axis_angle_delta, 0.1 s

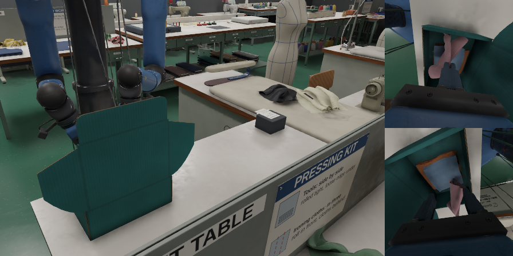R 335 -178 204, 12 37 -92, -99 15 -6, 66. L 347 -43 212, 11 -9 -99, 99 1 10, 3. Base. Camera 1174 -414 724, -70 54 -46, 60 80 3

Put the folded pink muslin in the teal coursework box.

right position: -0.4 0.7 -0.5; rotation: 0.95 0.02 -0.30 7.5; gripper: 8.1
left position: 0.0 0.0 0.0; rotation: 0.53 0.51 -0.68 0.1; gripper: 0.6
base: 0.0 0.0 0.0
